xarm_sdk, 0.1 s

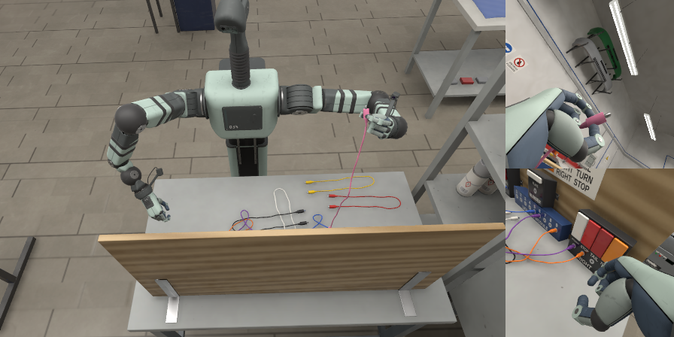R 403 -288 154, -11 41 -91, 97 26 0, 10, tips 14 24 91, 15 55 92, 5 37 63, -9 34 56. L 406 323 642, -4 -91 41, -88 -16 -44, 3, tips 14 -28 90, 17 -48 92, 5 -38 52, -8 -37 47. Base. Camera 1000 50 1247, -59 -1 -81, 2 100 -3
right.set_servo_cartesian([403.5, -288.5, 154.3, -180.0, -25.0, 105.1])
right.set_gripper_position(103)
right.move_thumb(14.4, 23.5, 90.8)
right.move_index(14.8, 55.1, 91.7)
right.move_middle(5.3, 36.6, 62.6)
right.move_ring(-8.5, 33.9, 55.9)
left.set_servo_cartesian([405.7, 322.6, 641.7, -46.7, -53.0, 140.7])
left.set_gripper_position(26)
left.move_thumb(13.5, -27.9, 90.1)
left.move_index(17.4, -48.3, 92.3)
left.move_middle(5.5, -37.8, 52.5)
left.move_ring(-8.5, -36.7, 46.6)
base.move(0.0, 0.0, 0.0)

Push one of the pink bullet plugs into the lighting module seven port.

right.set_servo_cartesian([403.4, -288.4, 154.3, -179.9, -25.1, 105.1])
right.set_gripper_position(105)
right.move_thumb(14.4, 22.9, 90.4)
right.move_index(14.8, 55.3, 91.8)
right.move_middle(5.3, 36.4, 63.1)
right.move_ring(-8.5, 33.8, 56.3)
left.set_servo_cartesian([405.6, 322.5, 641.9, -46.8, -53.0, 140.7])
left.set_gripper_position(0)
left.move_thumb(16.0, -37.3, 85.9)
left.move_index(17.5, -39.1, 86.8)
left.move_middle(5.5, -37.8, 52.4)
left.move_ring(-8.5, -36.8, 46.6)
base.move(0.1, 0.2, 0.0)
